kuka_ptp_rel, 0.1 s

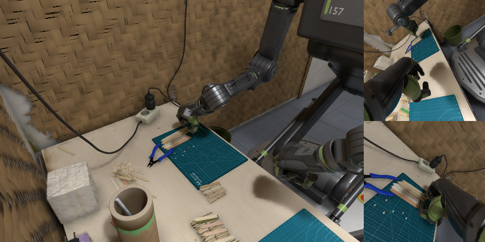R joints -1 9 -12 98 -35 -98 92, 365 -320 52, 1 -10 -100, 11 -99 10, 6, tips 18 31 106, 18 62 108, 6 43 73, -10 40 66, -21 39 59. L joints 19 40 -51 113 60 -58 -34, 322 75 110, 0 -3 -100, -16 99 -3, 9, tips 17 -30 106, 18 -64 108, 6 -43 74, -10 -40 66, -21 -39 59. Torso joints 207. Camera 767 264 600, -44 -68 -58, -82 57 -3

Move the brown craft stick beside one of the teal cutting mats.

R: PTP_REL {A1 0.54, A2 -0.61, A3 0.22, A4 -1.01, A5 -0.58, A6 -0.50, A7 1.24}
R: GRIP(7.7)
L: PTP_REL {A1 0.61, A2 0.05, A3 -0.31, A4 -0.69, A5 1.53, A6 -0.48, A7 -2.64}
L: GRIP(9.9)
